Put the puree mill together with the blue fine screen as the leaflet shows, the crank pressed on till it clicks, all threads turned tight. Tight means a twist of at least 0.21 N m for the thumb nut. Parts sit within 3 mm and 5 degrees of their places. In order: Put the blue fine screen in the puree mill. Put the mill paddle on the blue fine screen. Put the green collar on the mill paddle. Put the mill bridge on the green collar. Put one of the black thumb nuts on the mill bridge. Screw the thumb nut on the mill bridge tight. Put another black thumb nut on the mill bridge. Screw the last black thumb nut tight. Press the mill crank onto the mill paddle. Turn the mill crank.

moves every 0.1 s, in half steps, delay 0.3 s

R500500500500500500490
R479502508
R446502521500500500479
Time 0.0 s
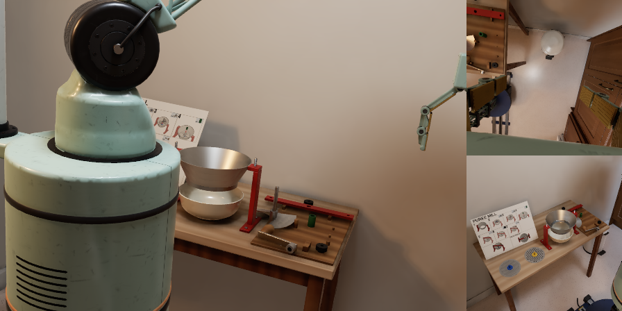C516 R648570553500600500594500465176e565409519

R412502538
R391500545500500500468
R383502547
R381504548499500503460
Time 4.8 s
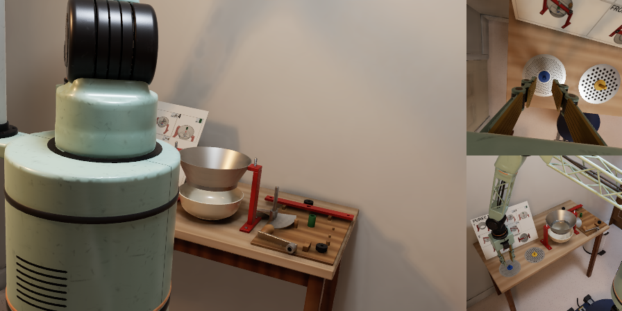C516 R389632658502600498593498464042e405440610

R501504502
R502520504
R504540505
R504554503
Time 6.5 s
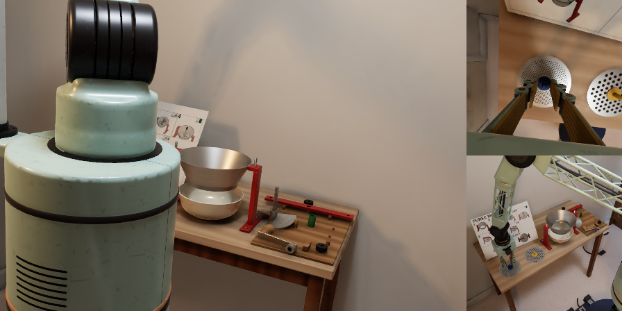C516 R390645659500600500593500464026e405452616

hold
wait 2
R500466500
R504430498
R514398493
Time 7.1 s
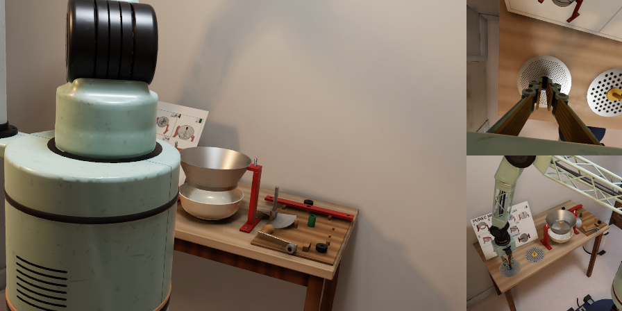C516 R390645659500600500593500465011e405452616

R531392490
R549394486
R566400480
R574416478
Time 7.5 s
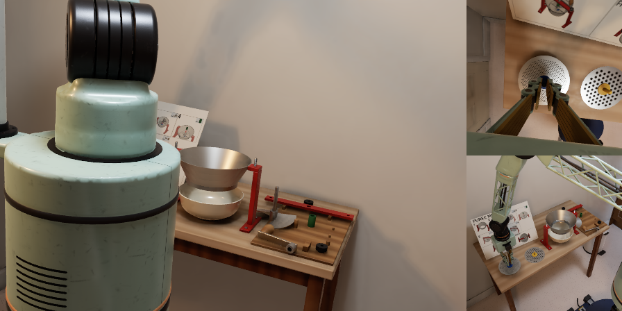C516 R391633658500600501593500464013e407441611

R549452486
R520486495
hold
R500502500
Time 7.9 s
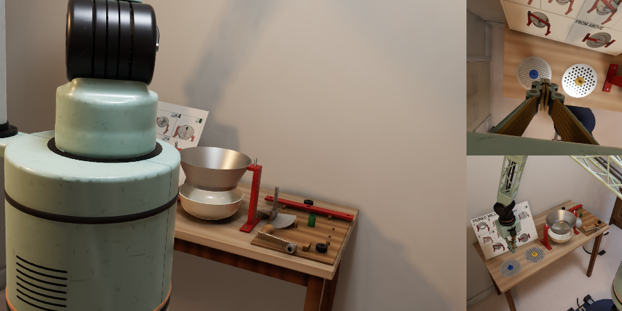C516 R404612655499600502593501465000e418422602

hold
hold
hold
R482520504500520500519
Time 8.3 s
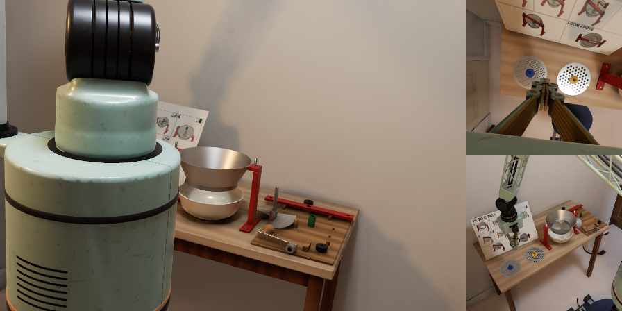C516 R406610654500600500593500464000e420421602

R463542511500542500538
R451560514500560500500
R451560514502568499534
R457560512503568501500
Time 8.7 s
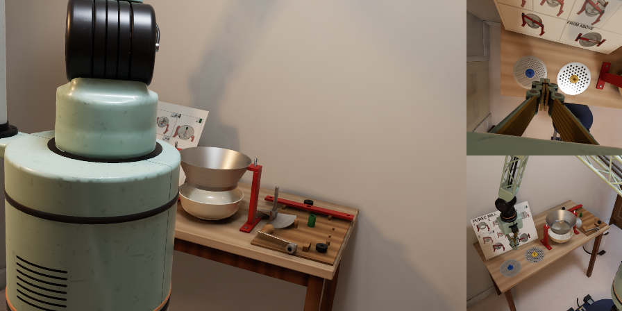C516 R405612654500600500592500460000e419422602

R460558510503562501500
R475550508503548501500
R483540506503534501500
R492524502
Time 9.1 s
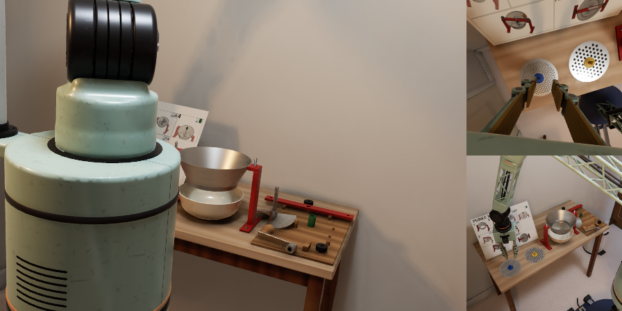C516 R395624657501600499564499423042e410434608

hold
R500498500501500502500
hold
hold
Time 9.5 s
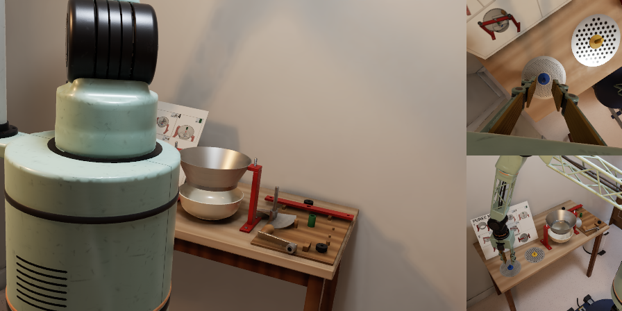C516 R391633658501600499541499409042e406442611

R502520499
R502540499
R500556500
R498550501
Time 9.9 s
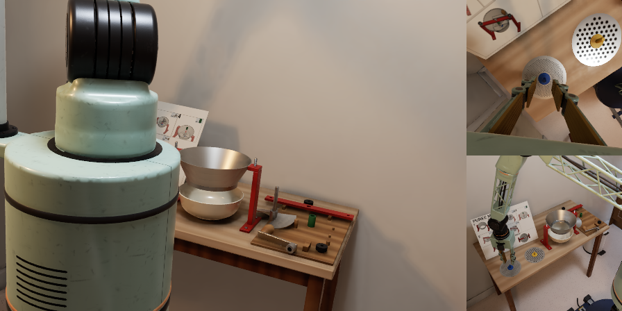C516 R391633658500600500541499409042e406441611

R500536500
R500522500503500501500
R499508498
R499504498
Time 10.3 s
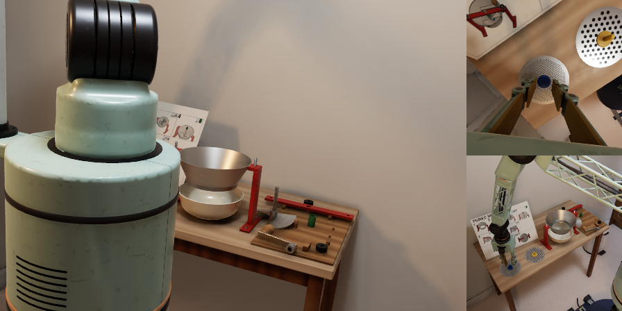C516 R391642658500600499541499409042e405449615

hold
R502500499500500500460
R500500500500500500460
R500500500500500500460
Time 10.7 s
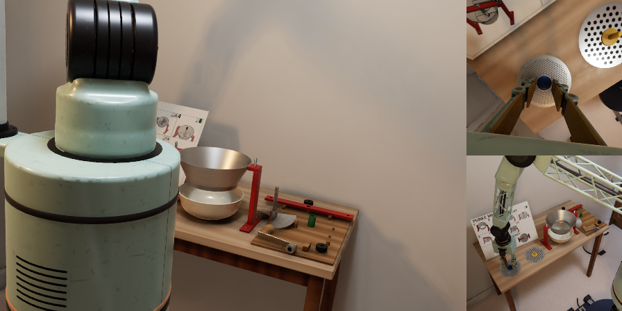C516 R391646658500600500541500409042e405452616

R500500500500500500466
hold
hold
hold
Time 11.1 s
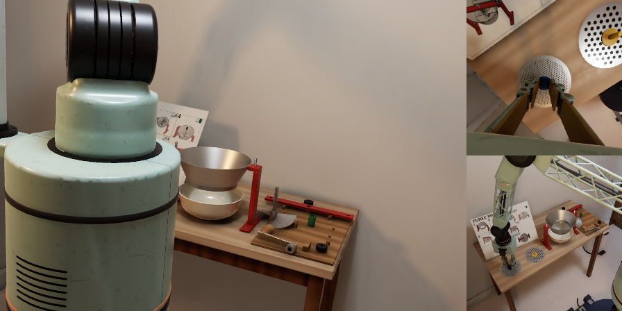C516 R391646658500600500541500409020e405452616

hold
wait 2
R500466500
R502430499
R515398495
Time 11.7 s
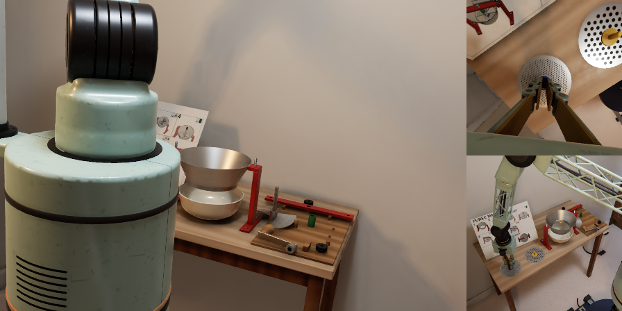C516 R391646658500600500541500409011e405452616

R531392492
R549394486
R564398481
R577412476
